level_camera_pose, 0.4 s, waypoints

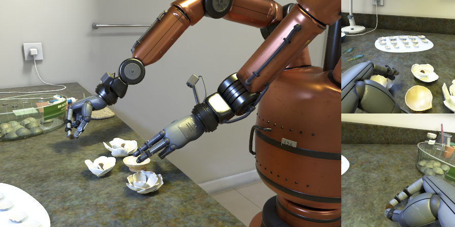R -244 275 755, -19 78 -59, -95 1 32, 1, tips 12 29 104, 14 48 106, 5 37 54, -9 35 48. L -40 269 648, -63 65 42, 53 -4 85, 81, tips 13 10 103, 19 -88 105, 5 -89 105, -8 -34 55. Camera 328, 0 28 96, 100 0 0
R439569439481578441405501532001t500500500i500500500m500500500r500500500 L490567412437565542553496585081t500500500i500500500m500500500r500500500

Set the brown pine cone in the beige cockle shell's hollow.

R439569438481578441405501532000t502510498i501490497m500501498r500501498 Li500499500
